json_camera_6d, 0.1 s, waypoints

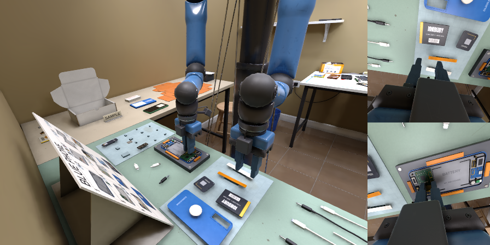R 20 100 692, 5 89 46, -66 -32 68, 13. L 176 127 498, 5 89 45, -71 -29 64, 34. Base. Camera 1252, -6 -89 -46
{"right": {"position": [0.020, 0.100, 0.692], "rotation": [-0.750, 0.340, -0.568, -0.660, -0.318, 0.681], "gripper": 0.013}, "left": {"position": [0.176, 0.127, 0.498], "rotation": [-0.703, 0.356, -0.616, -0.709, -0.286, 0.645], "gripper": 0.034}, "base": [0.000, 0.000, 0.000]}

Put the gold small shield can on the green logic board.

{"right": {"position": [0.025, 0.109, 0.690], "rotation": [-0.710, 0.354, -0.609, -0.702, -0.291, 0.649], "gripper": 0.008}, "left": {"position": [0.175, 0.126, 0.498], "rotation": [-0.714, 0.352, -0.606, -0.699, -0.295, 0.652], "gripper": 0.034}, "base": [0.000, 0.000, -0.001]}
